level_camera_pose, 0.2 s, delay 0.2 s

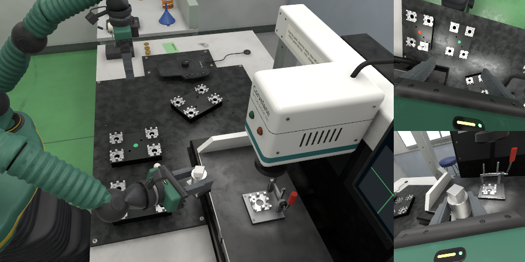R 19 669 491, 76 34 55, 58 1 -81, 41. L -216 545 841, 0 100 0, -22 0 98, 110. Base. Camera 1775, 0 71 71, 100 -1 0
R505667373576534555558501419041 L446636460500600500478500598110 B500500500

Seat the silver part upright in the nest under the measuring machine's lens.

R505667371576534555558501418001 L446636459500600500479500598110 B500499500
